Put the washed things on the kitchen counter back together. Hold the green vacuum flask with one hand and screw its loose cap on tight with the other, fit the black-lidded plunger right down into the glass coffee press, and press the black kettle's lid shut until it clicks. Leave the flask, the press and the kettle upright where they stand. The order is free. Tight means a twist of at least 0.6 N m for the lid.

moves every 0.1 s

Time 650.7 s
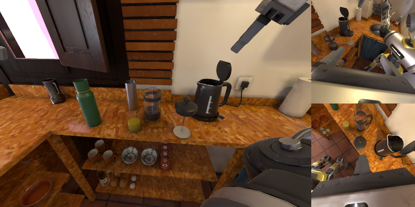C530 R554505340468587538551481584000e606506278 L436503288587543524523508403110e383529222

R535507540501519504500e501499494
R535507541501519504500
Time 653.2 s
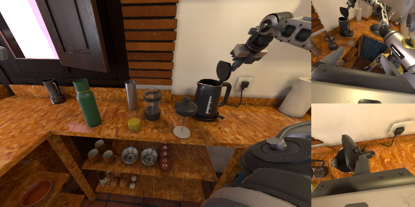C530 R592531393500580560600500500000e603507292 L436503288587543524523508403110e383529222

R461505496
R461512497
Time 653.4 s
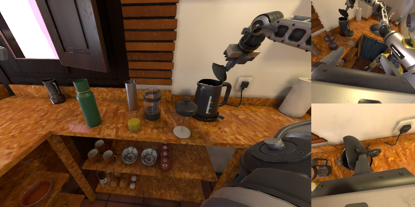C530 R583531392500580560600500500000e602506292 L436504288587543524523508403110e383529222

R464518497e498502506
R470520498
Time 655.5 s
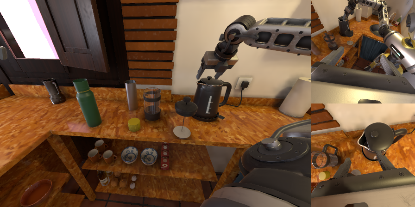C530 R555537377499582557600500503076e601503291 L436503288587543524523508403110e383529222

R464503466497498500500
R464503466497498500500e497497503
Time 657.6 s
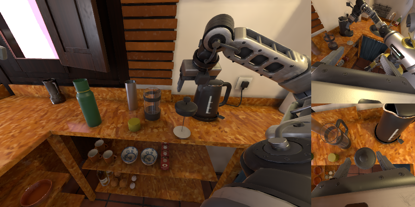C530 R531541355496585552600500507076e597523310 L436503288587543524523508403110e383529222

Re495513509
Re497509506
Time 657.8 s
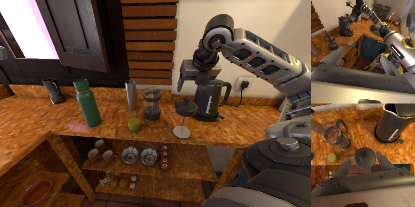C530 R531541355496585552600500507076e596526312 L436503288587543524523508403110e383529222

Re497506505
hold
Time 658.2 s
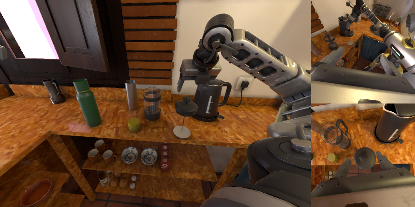C530 R531541355497585552600500507076e595528313 L436503288587543524523508403110e383529222

hold
Re500501501
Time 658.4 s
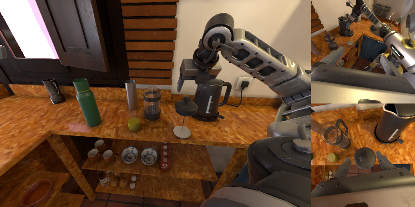C530 R531541355497585552600500507076e595528313 L436503288587543524523508403110e383529222

Re500501501
Re500501501
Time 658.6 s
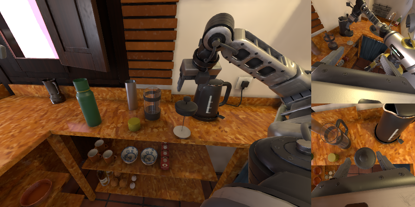C530 R531541355497585552600500507076e595529313 L436503288587543524523508403110e383529223

Re500501501
Re500501501
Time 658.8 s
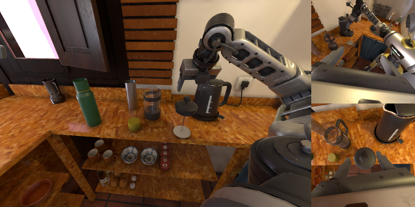C530 R531541355496585552600500507076e595529313 L436503288587543524523508403110e383529223

Re500500501
Re500500501
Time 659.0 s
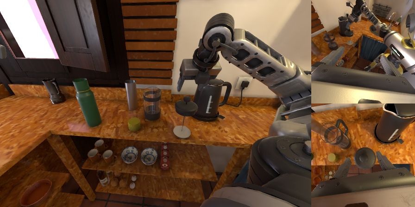C530 R531541355497585552600500507076e595529314 L436503288587543524523508403110e383529223

Re500500501
Re500501501
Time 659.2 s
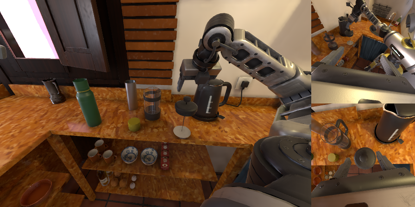C530 R531541355497585552600500507076e595529314 L436503288587543524523508403110e383529223

Re500501501
Re500500501
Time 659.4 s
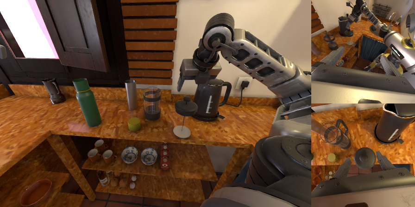C530 R531541355497585552600500507076e595529314 L436503288587543524523508403110e383529223

Re501500501
Re500500501
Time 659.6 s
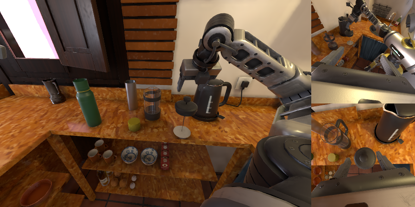C530 R531541355497585552600500507076e595529314 L436503288587543524523508403110e383529223

Re500501500
Re500500500
hold
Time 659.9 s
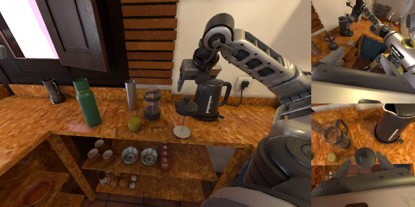C530 R531541355497585552600500507076e595529314 L436503288587543524523508403110e383529223

hold
R499504500499500500482
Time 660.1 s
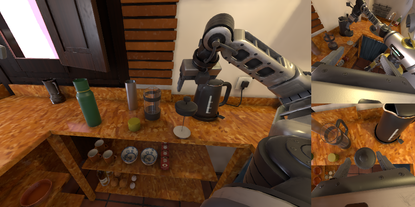C530 R531541355497585552600500507076e595529314 L436503288587543524523508403110e383529223

R499508500
R499515500
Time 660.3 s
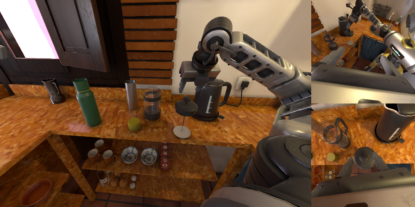C530 R531543355497586551600500507058e595529313 L436503288587543524523508403110e383529222

R500520501
R500523502
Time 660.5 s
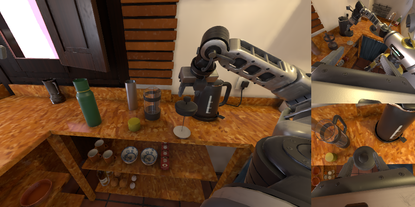C530 R531548355497586551600500507058e597529311 L436503288587543524523508403110e383529223

R499522503
R499516503
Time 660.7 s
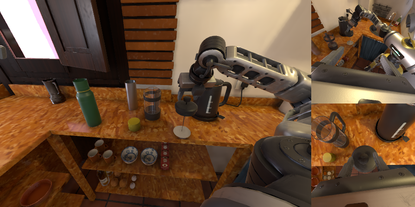C530 R530552356497586551600500507058e598529309 L436503288587543524523508403110e383529223

R500510503
hold
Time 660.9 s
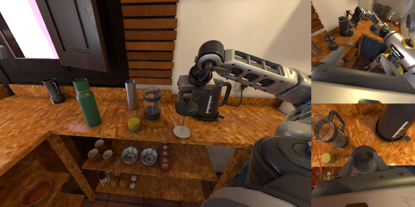C530 R530554356497586551600500507058e598528309 L436503288587543524523508403110e383529223

hold
R500500500
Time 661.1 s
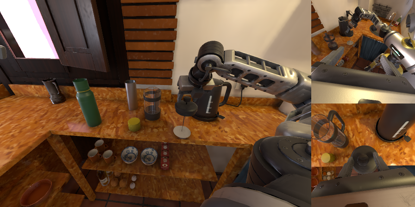C530 R530554356497586551600500507058e599528309 L436503288587543524523508403110e383529223

R500500500501500500460
R500500500500500500460
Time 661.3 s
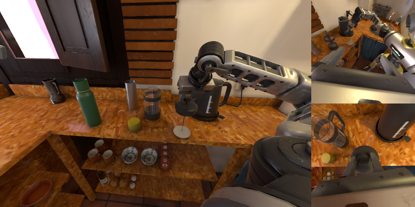C530 R530554356496585552600500507031e599528308 L436503288587543524523508403110e383529223

R500500500500500500460
hold
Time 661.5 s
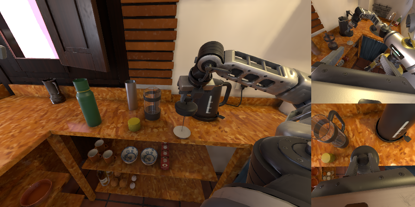C530 R530554356496586551600500507030e599528308 L436503288587543524523508403110e383529223

R500496500
R499490501
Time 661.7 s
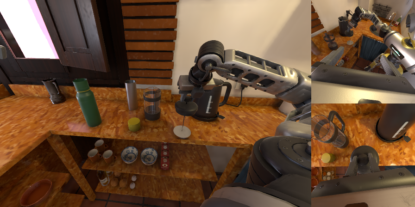C530 R530553356497586552600500507030e598528309 L436503288587543524523508403110e383529222

R495482504
R489474509500499500500
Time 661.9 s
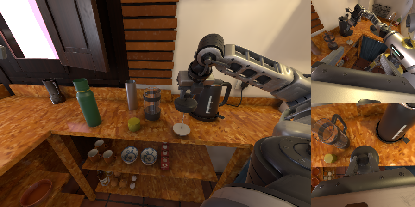C530 R529549358496586552600500507030e597529311 L436503288587543524523508403110e383529223

R484468514500497500500
R481464518500497500500
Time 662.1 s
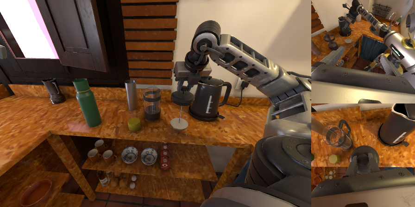C530 R525542361495586551600500510030e591530318 L436503288587543524523508403110e383529222

R482463517500497500500
R485465513e472491520
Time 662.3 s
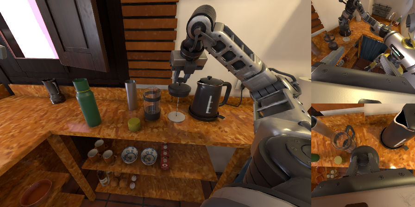C530 R522534364494586550599500512030e583531325 L436503288587543524523508403110e383529222

R489467509501498501500e485480509
R490464508501497501500e488473505
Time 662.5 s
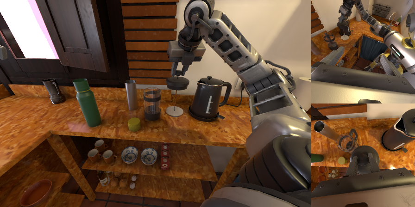C530 R520527366493586551599500513030e579527327 L436503288587543524523508403110e383529223

R489460510500497500500e485468504
R486457513501497500500e480465504
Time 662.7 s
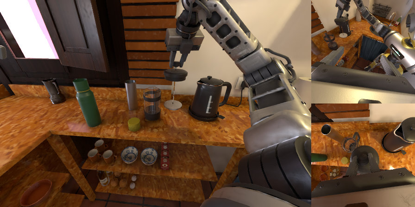C530 R517518369492586550599500516030e575520328 L436503288587543524523508403110e383529222

R482457516501497500500e476467504
R477461520501496500500e472468504
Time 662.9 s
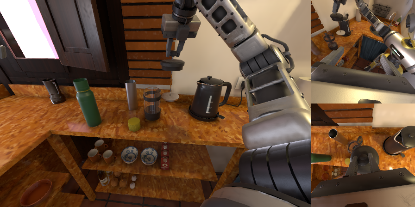C530 R513509373491586550598500518030e570513330 L436503288587543524523508403110e383529223

R473467524501496500500e471467501
R470476528501497501500e470471499
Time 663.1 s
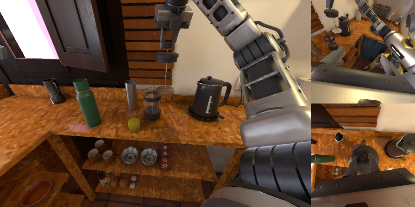C530 R507503378490586550598500521030e564506330 L436503288587543524523508403110e383529222

R467485531501497501500e466479501
R468498530501497500500e467489504
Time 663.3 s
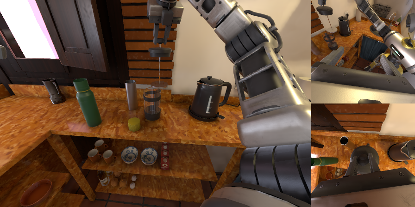C530 R501501383488586550597500522030e556500330 L436503288587543524523508403110e383529223

R471511526501497500500
R479517519
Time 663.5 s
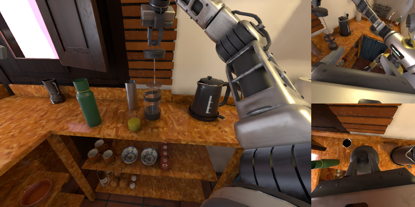C530 R495503389488586550597499524030e551500331 L436503288587543524523508403110e383529222

R489516510500498501500
R496510504
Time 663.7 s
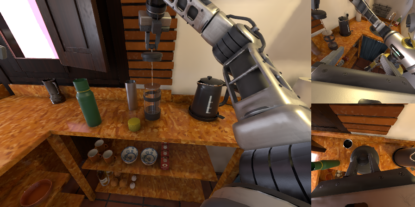C530 R492507391487586550597500526030e549501332 L436503288587543524523508403110e383529222

R499505501
hold
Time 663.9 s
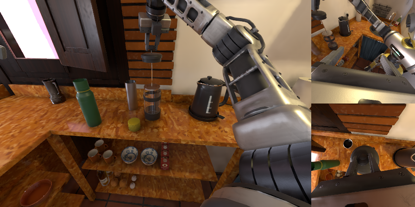C530 R492507392486586550596500526030e549502332 L436503288587543524523508403110e383529222

hold
R500500500
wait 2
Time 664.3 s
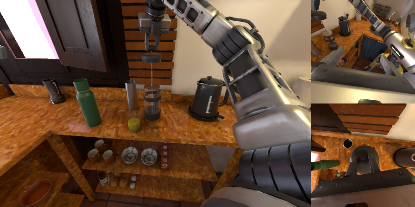C530 R492508392486586550597500526030e549502332 L436503288587543524523508403110e383529222

R500504500
R500509499
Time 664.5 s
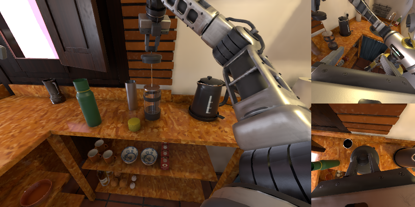C530 R492509392486586550597500526030e550502333 L436503288587543524523508403110e383529223

R501513499
R500514500
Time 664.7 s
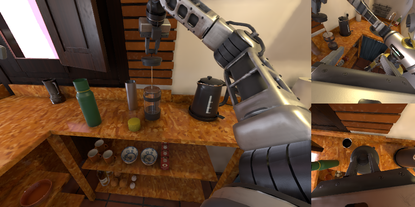C530 R492512391486586550597500526030e551504333 L436503288587543524523508403110e383529222

R500512500
R500510500
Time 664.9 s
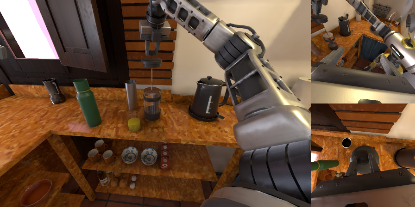C530 R492513391486585551597500526030e552505334 L436503288587543524523508403110e383529223

R500510501
hold
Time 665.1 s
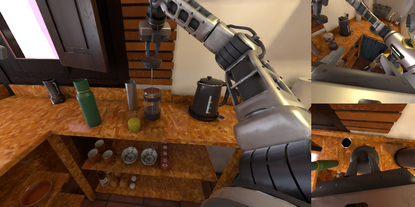C530 R492513391486585551596500526030e553506334 L436503288587543524523508403110e383529223

hold
hold
R499511501
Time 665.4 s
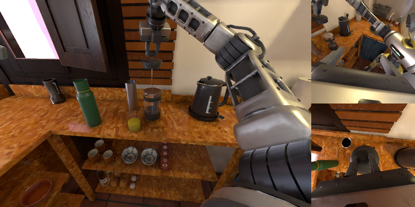C530 R492514391486585551596500526030e553506334 L436503288587543524523508403110e383529223

R499517501
R499527502
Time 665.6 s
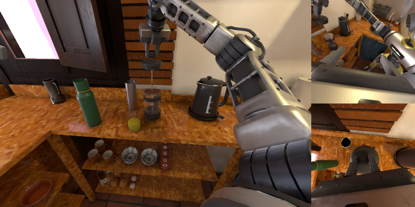C530 R492515391486585551597500526030e554507334 L436503288587543524523508403110e383529223

R499535502
R499541502
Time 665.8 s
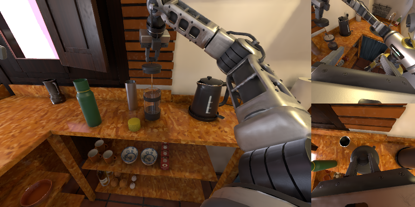C530 R492521391486585551597500526030e556510334 L436503288587543524523508403110e383529223

R499543502
R499545502
